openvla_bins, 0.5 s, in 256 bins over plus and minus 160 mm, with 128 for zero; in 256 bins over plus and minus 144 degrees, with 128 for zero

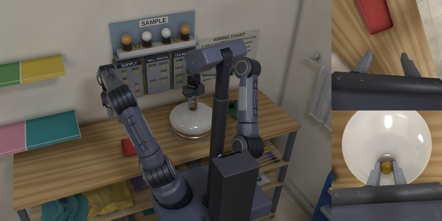R 150 -30 1776, 3 81 58, -94 22 -26, 25. L -253 11 1579, 3 81 58, -23 57 -79, 62. Base. Camera 2042, -3 -81 -58

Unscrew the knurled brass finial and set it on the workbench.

128 128 128 126 84 97 51 128 128 128 128 128 128 143 128 128 128
